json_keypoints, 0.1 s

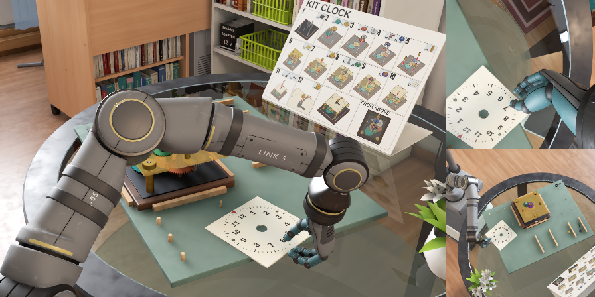R 487 -168 35, 19 75 -63, -15 -61 -78, 14, tips 13 26 105, 20 53 105, 5 53 105. Base. Camera -245 -419 649, 77 41 -49, 49 -87 3
{"arm": {"points": [464.4, -258.7, 110.8, 490.0, -158.2, 48.3, 484.9, -178.7, 22.2], "thumb": [12.8, 26.4, 104.5], "index": [20.0, 52.5, 105.2], "middle": [5.2, 52.7, 105.2]}, "base": [0.0, 0.0, 0.000]}

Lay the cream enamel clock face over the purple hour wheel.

{"arm": {"points": [466.2, -252.0, 96.1, 492.4, -151.9, 33.0, 486.8, -172.7, 6.8], "thumb": [12.8, 25.9, 104.5], "index": [20.0, 53.0, 105.4], "middle": [5.4, 52.7, 104.9]}, "base": [0.0, -0.1, 0.000]}
